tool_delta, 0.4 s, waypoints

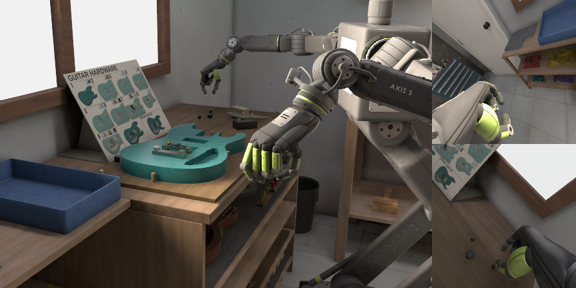R -22 381 2017, 0 100 -2, -100 0 9, 10, tips 15 29 124, 15 65 126, 7 44 74, -10 40 66, -21 39 60. L 100 309 782, 0 100 0, 92 0 38, 11, tips 17 -28 106, 17 -65 108, 7 -44 74, -10 -40 66, -21 -39 59. Base. Camera 496, 0 29 96, 100 -1 0

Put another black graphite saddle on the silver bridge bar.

R467498537500499507501t500500500i500500500m500500500r500500499l500500500 L500500500500500500500t500500500i500500500m500500500l499500500 B500500500
